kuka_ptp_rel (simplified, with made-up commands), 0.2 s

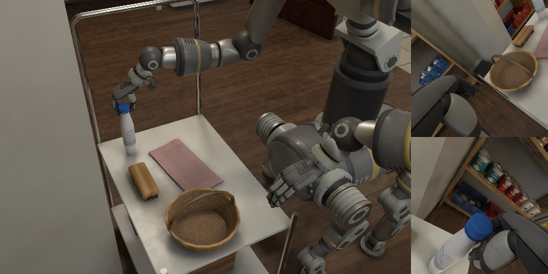R joints 35 13 10 86 8 -58 5, 654 -348 613, 0 0 -100, 97 -25 0, 9, tips 13 28 103, 18 54 104, 3 44 104, -10 47 102, -23 74 92. L joints 53 73 -85 134 -8 -52 80, 430 215 677, 0 0 -100, -97 26 0, 81, tips 13 10 103, 18 -89 104, 3 -90 105, -11 -90 102, -24 -88 86. Torso joints 143. Camera 902 669 1366, -36 -68 -64, -89 46 2

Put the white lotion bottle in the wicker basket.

R: GRIP(1.7)
R: SET_thumb({thumb_x 0.3, thumb_y 2.3, thumb_z -0.9})
R: SET_index({index_x 0.0, index_y -1.4, index_z 0.1})
R: SET_middle({middle_x 0.0, middle_y -1.2, middle_z -0.6})
R: SET_ring({ring_x 0.8, ring_y -0.8, ring_z 0.1})
